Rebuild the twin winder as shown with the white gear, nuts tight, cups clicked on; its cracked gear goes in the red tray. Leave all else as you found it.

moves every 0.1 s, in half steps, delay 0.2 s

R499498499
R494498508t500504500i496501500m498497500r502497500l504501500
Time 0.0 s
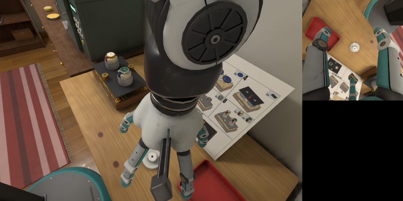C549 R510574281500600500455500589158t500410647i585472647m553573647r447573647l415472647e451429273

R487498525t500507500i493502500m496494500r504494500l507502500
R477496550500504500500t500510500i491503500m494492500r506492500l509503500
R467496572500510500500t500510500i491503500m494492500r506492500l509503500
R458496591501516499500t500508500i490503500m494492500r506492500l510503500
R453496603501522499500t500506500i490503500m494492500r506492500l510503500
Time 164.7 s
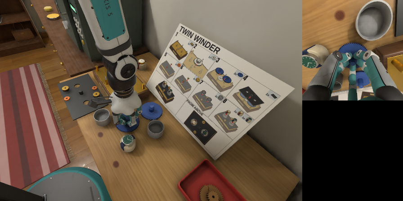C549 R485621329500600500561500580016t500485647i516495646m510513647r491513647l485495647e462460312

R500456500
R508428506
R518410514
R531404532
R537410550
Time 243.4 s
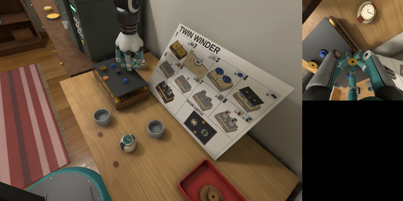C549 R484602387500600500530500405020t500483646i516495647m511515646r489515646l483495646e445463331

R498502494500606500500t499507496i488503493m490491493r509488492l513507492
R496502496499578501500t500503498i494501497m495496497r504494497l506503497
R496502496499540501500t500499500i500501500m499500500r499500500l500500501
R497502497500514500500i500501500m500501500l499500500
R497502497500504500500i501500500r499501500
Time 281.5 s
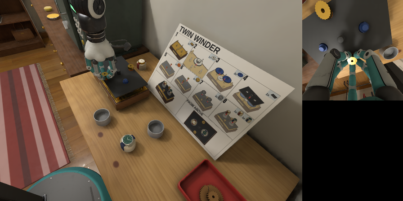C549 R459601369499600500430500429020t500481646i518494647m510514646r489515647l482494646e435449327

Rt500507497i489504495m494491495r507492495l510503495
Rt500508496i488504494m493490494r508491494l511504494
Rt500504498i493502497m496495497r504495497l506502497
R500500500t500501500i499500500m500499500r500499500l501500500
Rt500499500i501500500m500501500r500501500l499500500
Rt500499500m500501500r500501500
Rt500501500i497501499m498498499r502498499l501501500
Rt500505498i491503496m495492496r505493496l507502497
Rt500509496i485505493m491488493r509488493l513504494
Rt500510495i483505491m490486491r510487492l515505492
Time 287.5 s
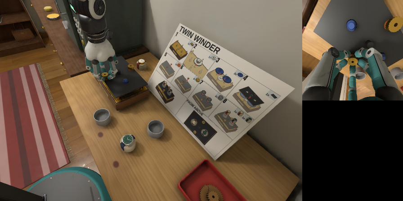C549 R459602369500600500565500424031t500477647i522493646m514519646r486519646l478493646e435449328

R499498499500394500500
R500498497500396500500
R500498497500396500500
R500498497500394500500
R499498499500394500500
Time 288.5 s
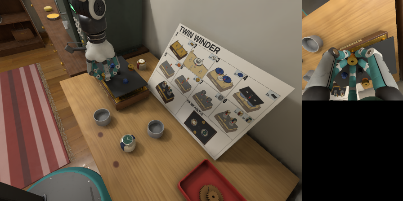C549 R459602369500600500545500589031t500477647i522493646m514519646r486519646l478493646e435449328

R499496499500394500500
R499496499500396500500
R499498499501396499500
R500498497501394499500
R500498497500394500500
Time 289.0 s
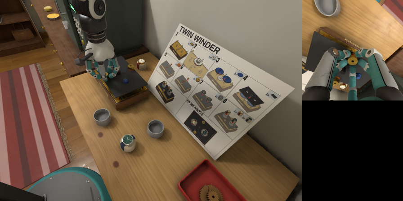C549 R459602369500600500451500587031t500477647i522493646m514519646r486519646l478493646e435449328

R500498497500396500500
R497498497500396500500
R497498497500394500500
R499498499500394500500
R500498497500394500500t500503500i499500500m499499500r501499500l501501500
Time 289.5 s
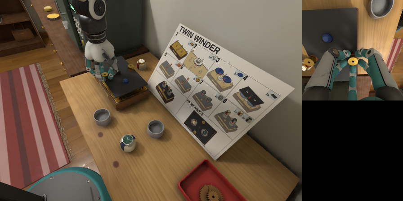C549 R459602369500600500402500518031t500477647i522493646m514519646r486519646l478493646e435449328

R500498497500396500500t500505500i496501500m497497500r502497500l504501500
R499498496501404499500t500505500
R497498497501438499500t500505500i496501500m497496500r502497500l504501500
R499498499500484500500t500500499i496501500m498496500r502497500l504501500
R499498499500540500500t500500499i496501500m501500500r503497500l504502500
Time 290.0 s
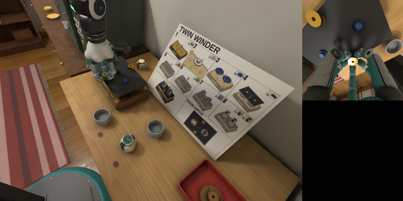C549 R459602369500600500426500433024t500481647i519494646m512516646r488517646l481494646e435449328

R500498497500584500500t500504498i498501499m498497498r502498499l502501499
R500498497501602501500t500509496i493503495m494493495r504493495l508502495
R500500497501606501500t500512495i487506492m490488492r507488492l513503492
R497498497500606500500t500512495i486506492m490488492r507487492l514503492
R497498497500606500500i487506492r507487492l514502492
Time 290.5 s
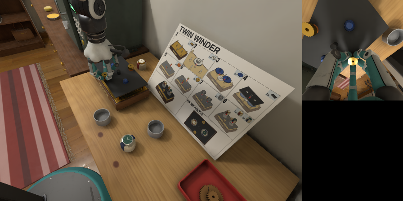C549 R459602369500600500400500492020t500483646i517494646m511515646r490516646l483495646e436449328

R499498499500604500500i487507492
R499498499500604500500t500511494
R499498499500606500500
R499498499500606500500
R499498499500606500500
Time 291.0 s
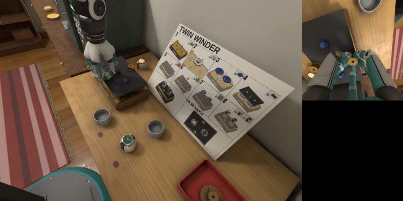C549 R459602369500600500430500572020t500483647i516494646m510515646r489516646l483495646e435449328

R499498499500606500500
R500498500501606501500i488508492r507487492l514502492
R500498500501606501500
R500498500501604499500
R500498500501604499500
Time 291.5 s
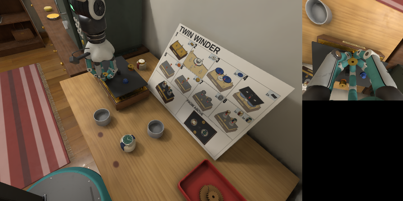C549 R459602369500600500522500598020t500483647i516494646m510515646r489515646l483495646e435449328

R501498499500606500500
R501498499500606500500
R500498497501606499500
R500498497501606499500
R500498497501606501500
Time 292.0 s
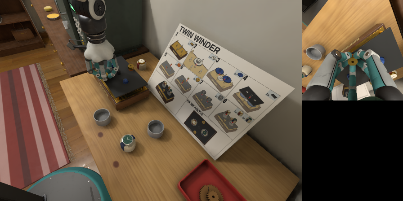C549 R459602369500600499593500537020t500483647i516495645m510515646r489515646l483494646e435449328

R500498497501606501500
R500498497500604500500
R500498497499604499500
R500498497500606500500
R500498497501606499500
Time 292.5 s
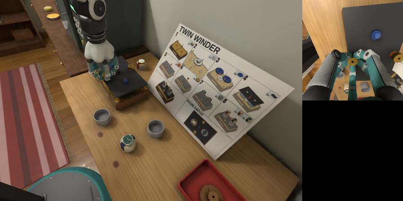C549 R459602369500600500582500443020t500483647i516495645m510515646r489515646l483495646e435449328

R500498497500604500500
R499498496500604500500i489507493m493488493r507486492l515502492
R499498496500604500500t500510495i490507494m494489494r507487493l514502493
R499498496500578500500t500504498i495503497m497495497r503494497l506501497
R499498496500540500500t500499500i500500499m499500500r500501500l500501500
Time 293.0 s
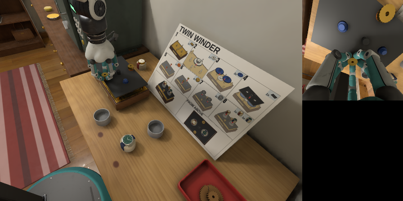C549 R459602369500600500499500400020t500483647i516495645m510515646r488515646l483494646e436449328

Ri501500500m500501500l499500500
R499498499499502499500m500501500r500501500
Rt500500499i501500500m500501500r499501500l500499500
R499498499500500500500t500498500i502500500m501502500r499501500l499499500
Rt500496499i503499499m502503499r498503499l497499499
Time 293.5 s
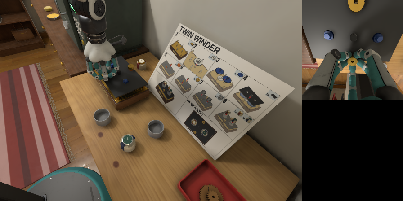C549 R459602369500600500472500404024t500481647i518494646m511517646r488517646l481494646e435449328

Rt500497500i503500500r498502500
R500498497500498500500t500497500m502501500r499501500l498499500
R500498497500468500500i501500501
R499498499500428500500t500499500i501499501m501500501l499500501
R497498497500402500500
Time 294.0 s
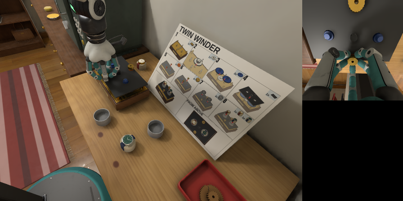C549 R459602369500600500481500402031t500476647i521493646m513519646r486519646l479493646e435449328

R499498496500396500500
R500498497501394501500
R500498497501394501500
R500498497501396499500
R499498499501396499500
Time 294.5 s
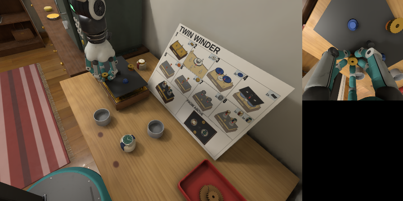C549 R459602369500600500561500421031t500476646i522493646m513519647r486519646l478493647e435449328

R499498499500394500500
R499498499500394500500
R500498497500394500500
R499498496500396500500
R499498496500396500500
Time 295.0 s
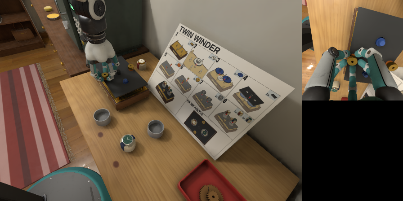C549 R459602370500600500600500506031t500476646i522493646m513519647r486519646l478493647e435449328

R499498499500394500500
R499498499500394500500
R499498499500396500500
R500498497500396500500
R500498497500394500500
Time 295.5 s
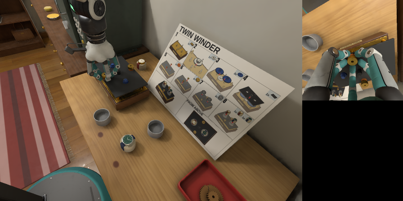C549 R459602369500600500542500591031t500476646i522493646m513519647r486519646l478493647e435449328

R500498497500394500500
R499498499500394500500
R497498497500396500500
R499498496501396499500
R500498497501394499500
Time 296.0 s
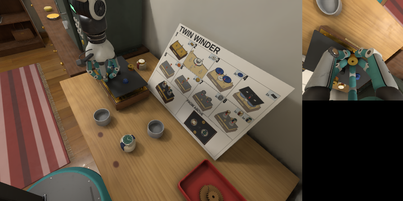C549 R459602370500600500456500590031t500476646i522493646m513519647r486519646l478493647e435449328

R500496497500394500500
R499498499500396500500
R499498499500396500500
R499498499500394500500
R500498497500394500500t500503500i498501500m499497500r501498500l503501500
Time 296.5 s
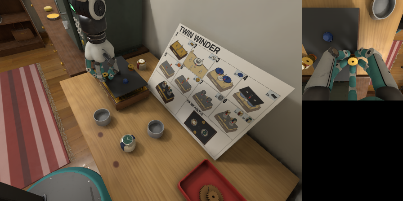C549 R459602369500600500400500505031t500476646i522493646m513519647r486519646l478493647e435449328

R499498496500394500500t500505500i496502500m497496500r502497500l505501500
R499498496500410500500i496502500m497496500r502497500l505501500
R497498497501446499500t500505500i495501500m497496500r503497500l505501500
R499498499501494499500t500499500i495501500m500499500r503497501l503501500
R500498497500550500500t500499500i499500500r503497501l500501500
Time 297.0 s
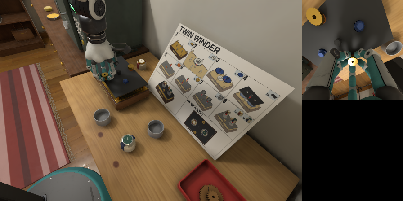C549 R459602369500600500427500432024t500480647i519494647m511517647r488516646l482494647e435449328

R500498497501590501500t500503499i497501498m498497498r501499499l503502498
R499498499501604501500t500508497i492503495m494492495r504494495l509503495
R499498499500606500500t500511495i486505492m491488492r507489492l515504492
R499498499500606500500t500512494i484506491m490486491r508486491l517505491
R499498499500606500500
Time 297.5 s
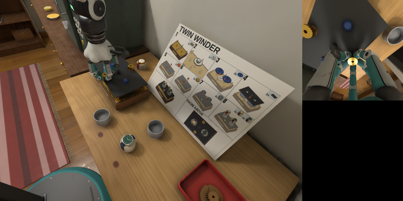C549 R459602369500600500401500486021t500482647i517493647m511515646r490516646l483495647e435449328

R500496497500606500500i485507491r506487492l516504491
R499496499500606500500
R499498499500606500500
R499498499500604500500
R499496499500604500500
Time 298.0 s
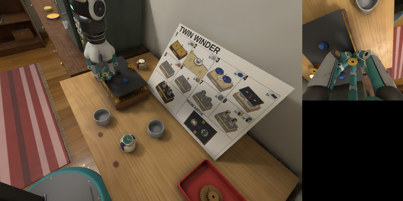C549 R459603369500600500442500581020t500482647i516493646m511514646r491516646l483496647e435449328

R500496497500606500500i486508492r505487493
R500498497501606501500
R500498497503606500500
R500496497500606500500
R499498499500604500500
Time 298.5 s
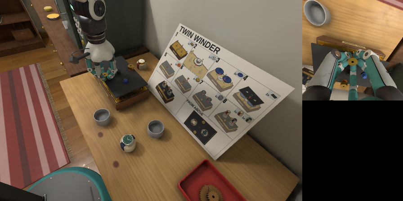C549 R459603369500600500525500597020t500482647i516494646m510514646r491516646l483495647e435449328

R499498499500604500500
R500496497500606500500
R500498497500606500500
R500498497501606499500
R500498497501606499500
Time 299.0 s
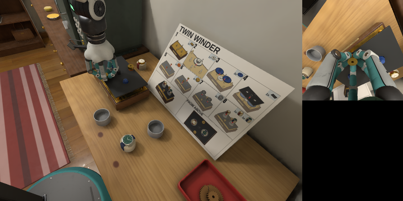C549 R459603369500600500594500533020t500482647i516494646m510514646r491516646l483495647e435450328

R500498497500606500500
R500498497500606500500
R500498497500604500500t500512494i486509491r504487493l517503491
R500498497500604500500
R500498497500606500500
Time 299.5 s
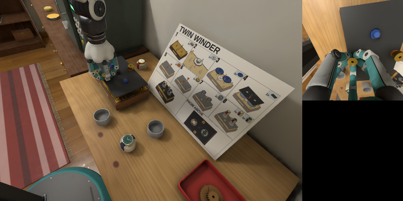C549 R459603369500600500580500440020t500482647i516494646m510514646r491516646l483495647e435450328

R499498496501606499500
R497498497501606499500
R497498497500600500500t500509495i489506494m493489494r505490495l514504493
R499498499500568500500t500504498i496502498m497496498r502496498l505501498
R499498499500532500500t500499500i500499500m500500499r499500500l499500500
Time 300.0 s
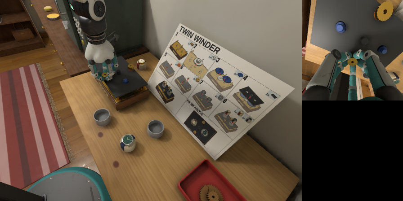C549 R459603369500600500486500401020t500482647i516495646m510515646r490516646l483495647e436450328

R497498497500510500500m500500499r499500500
Rt500499500i500500499r499500500l499499500
Rt500499500i501501500m500501500
R500498497t500498500i502500500m501502500r498502500l498499500
Rt500496499i504500499m502503499r497503499l497499499
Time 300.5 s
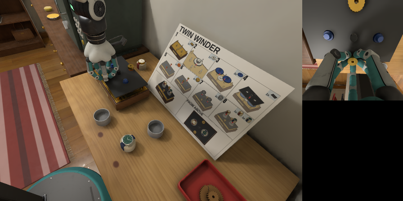C549 R459603369500600500472500404025t500480647i518493647m511517646r488518647l481494647e435450328

Rm502502499
Rt500498500i503499500m502501500r499501500l497499500
R499498499500474500500
R499498499500432500500
R499498499500404500500r500499500
R499498496500396500500
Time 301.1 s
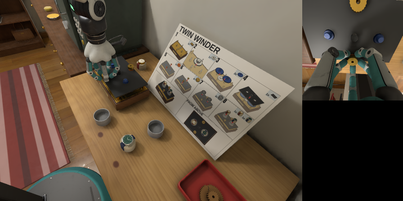C549 R459603370500600500495500400031t500476647i522493646m513519646r486520646l478493647e435450328

R499498496500394500500
R500498497500394500500
R499498499500394500500
R499498499500394500500
R500498497501396501500
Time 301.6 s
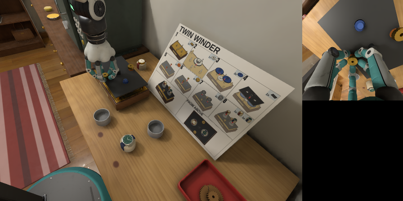C549 R459603369500600500580500440031t500476647i522493646m513519646r486519646l477493647e435450328

R500498497501396501500
R500498497500394500500
R497498497500394500500
R499498499500396500500
R500498497500396500500
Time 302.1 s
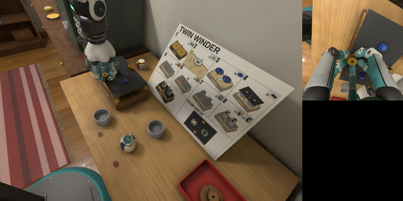C549 R459603369500600500594500533031t500476647i522493646m513519646r486519646l477493647e435450328

R500498497500394500500
R499498496500394500500
R497498497500394500500
R499498499500396500500
R499498499500396500500
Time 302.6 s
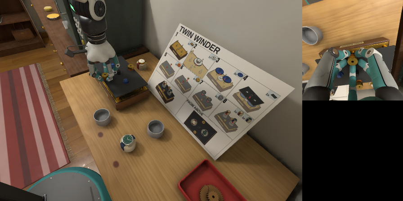C549 R459603369500600500525500597031t500476647i522493646m513519646r486519646l477493647e435450328

R500498497500394500500
R500498497501394501500
R500496497501396501500
R500498497501396499500
R497498497501394499500
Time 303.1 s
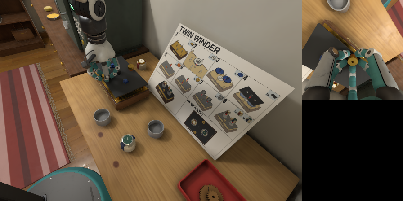C549 R459603369499600500434500575031t500476647i522493646m513519646r486519646l477493647e436450328

R497498497500394500500
R499498499500394500500
R500498497500394500500
R500498497501396499500t500503500i498501500m499499501r501498500l503501500
R500498497501396499500t500505500i496502500m498497501r503496500l505501500
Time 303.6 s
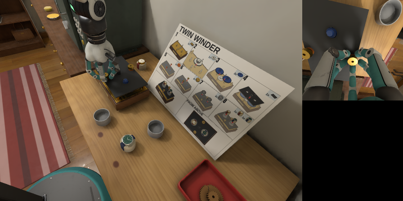C549 R459603369500600500401500486031t500476647i522493646m513519646r486519646l477493647e436450328

R499498499500406500500t500505500i496502500m498496500l506501500
R499498499500442500500t500505500i495502500m497495500r503496500l506502500
R500498497500490500500t500505500i495501500m499499500r503496500l506502500
R499498496500546500500t500502499i498500499m498497498r501498499l503501498
R499498496500586500500t500505496i492502495m494492494r505493495l509503494
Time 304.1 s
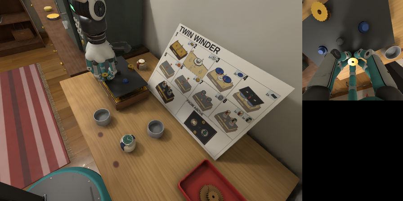C549 R459603370500600500429500430023t500482647i518495647m512517648r489516647l483494648e435450328

R499498496500602500500t500509494i487504492m491487492r508488492l514504491
R500498497500606500500t500511493i485505491m490487491r509487491l516505490
R500496497500606500500t500511495i486505492r508488492
R500496497500606500500l514506492
R497496497500606500500t500510495
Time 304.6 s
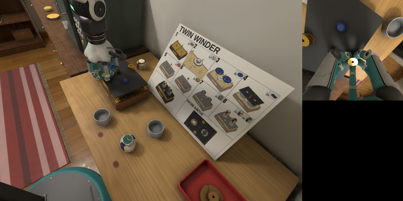C549 R459603369500600500400500504020t500483646i517494646m511515646r490514646l484494646e436450328

R497496497500606500500m491487492
R499496499500604500500
R499496499500604500500
R499496499500606500500
R499496499500606500500
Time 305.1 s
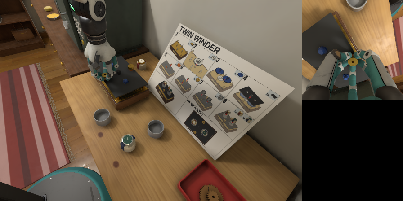C549 R459603369500600500456500590020t500482646i517494646m511515646r490514646l484494646e436450328

R499496499500606500500
R499496499500606500500
R499496499501606499500
R499496499501604499500
R499496499500604500500
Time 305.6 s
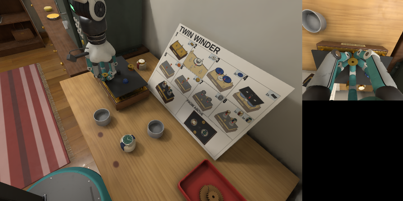C549 R459603369500600500542500591020t500482646i517494646m511515646r490514646l484494646e435450328

R499496499501606501500
R500496500500606500500
R500496500500606500500
R500496500501606499500
R500496497501606499500
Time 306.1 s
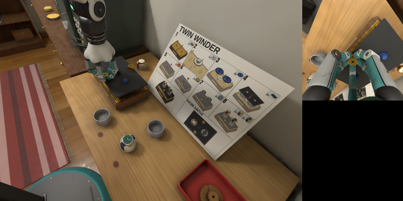C549 R459603369500600499599500516020t500482646i517494646m511515646r490514646l484494647e435450328

R501496499500604500500
R501498499500606500500
R500498497501606499500i487506492m492487492r507488492
R500496497501606499500
R500496497500606500500
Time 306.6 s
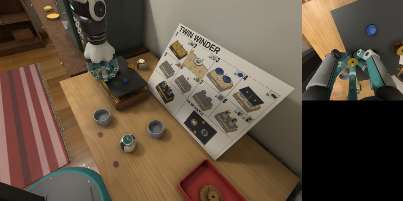C549 R459603369500600500561500421020t500482646i517495646m511515646r490514646l484494647e435450328

R500498497500604500500
R500498497500602500500t500509495i489505494m493489494r507489494l513505493
R500496497500574500500t500504498i495502497m497495497r503495497l505502497
R500496497500536500500t500499500i500499500m500500499r500500499l499500500
Ri501500500m501500500r500501500
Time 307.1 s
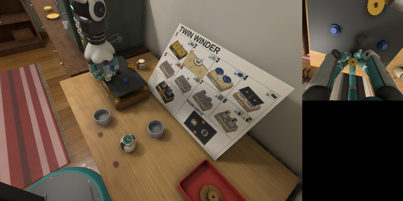C549 R459603369500600500477500403021t500482646i517495646m511516647r489515646l483494647e436450328

R500498497501502499500t500499500i501500500m501500500
Rt500499500m501500500r500500499l500500499
R497498497500500500500t500498500i502499500m501502500r499501500l498499500
Rt500497500i503499500m502503500r498503500l497499500
Rr498502500l497499500
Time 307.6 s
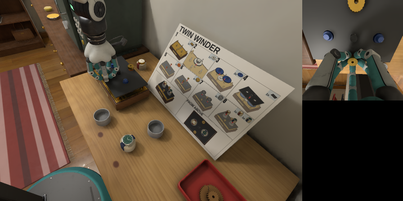C549 R459603369500600500472500404025t500480647i519494646m513517647r488516646l481494647e436450328

R500498497t500498500m501501500r499501500
R500498497500476500500i501499500
R500498497500434500500i501499500r500501500l499500500
R497498497500406500500
R497498497500396500500
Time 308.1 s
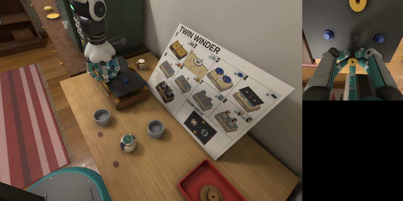C549 R459603369500600500494500400030t500477647i521493646m514519647r486518646l478493647e436450328

R500498497500396500500
R500496497500396500500
R500496497500396500500
R499498499501394501500
R499498499501394501500
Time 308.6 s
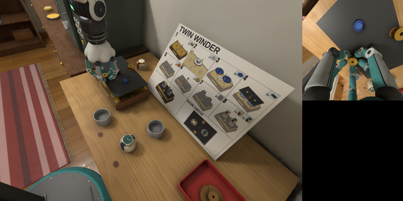C549 R459603369500600499579500438031t500477647i522493646m514519647r486519646l478493647e435450328

R500498497500396500500
R500498497501396499500
R497498497500394500500
R499498496500394500500
R500498497500396500500
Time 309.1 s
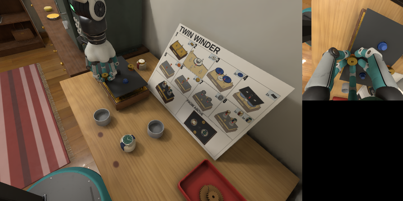C549 R459603369500600500595500531031t500477647i522493646m514519647r486519646l478493647e435450328

R500498497500396500500
R499496499500394500500
R499498499500394500500
R499498499500396500500
R500498497500396500500
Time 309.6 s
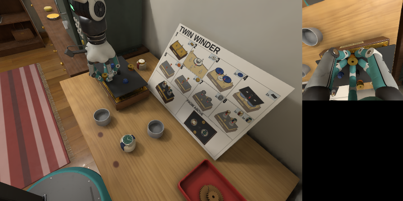C549 R459603369500600500537500593031t500477647i522493646m514519647r486519646l478493647e435450328

R500496497500396500500
R497498497500394500500
R497498497500394500500
R500498497500396500500
R500498497501396499500
